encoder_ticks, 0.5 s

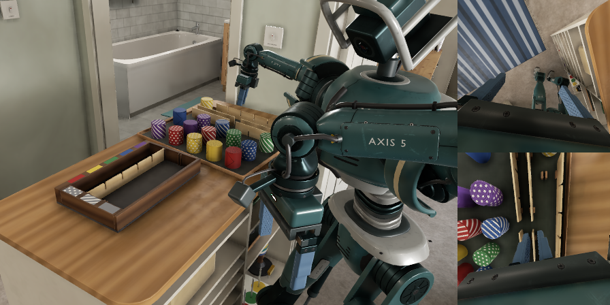R joints 111 133 -93 86 -104 93 -5, 75 -725 121, 12 -10 -99, -69 -73 -1, 16. L joints -28 128 39 119 121 -78 48, 370 259 252, 0 0 -100, 0 -100 0, 110. Torso joints 427. Base. Camera 609 661 659, -30 -84 -46, -95 31 6
3313,3558,995,3021,862,3102,1992,16,1730,3504,2487,3407,3427,1161,2590,110,427,0,0,2048

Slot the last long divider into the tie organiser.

3317,3557,976,2878,840,3054,1961,16,1730,3504,2487,3407,3427,1160,2589,110,427,0,0,2048
